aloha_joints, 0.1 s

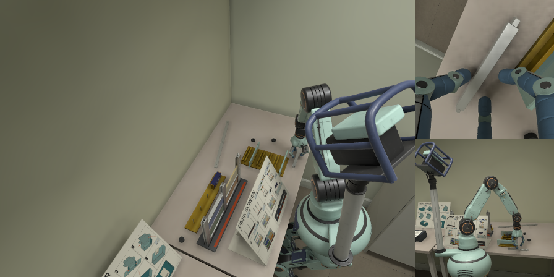R joints 74 28 125 17 27 -78, 72 -384 41, -3 1 -100, 98 -18 -4, 40, tips 0 -28 147, 24 14 147, -24 14 146. Torso joints 224. Base. Camera 213 721 1266, 24 -65 -72, -96 -27 -8
[1.284, 0.487, 2.173, 0.301, 0.469, -1.370, 0.28, 0.000, -0.028, 0.147, 0.024, 0.014, 0.147, -0.024, 0.014, 0.146, 0.224, 0.000, 0.000, 0.000]

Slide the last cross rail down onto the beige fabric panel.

[1.278, 0.539, 2.172, 0.335, 0.417, -1.401, 0.28, 0.000, -0.028, 0.147, 0.024, 0.014, 0.147, -0.024, 0.014, 0.146, 0.224, 0.000, 0.000, 0.000]
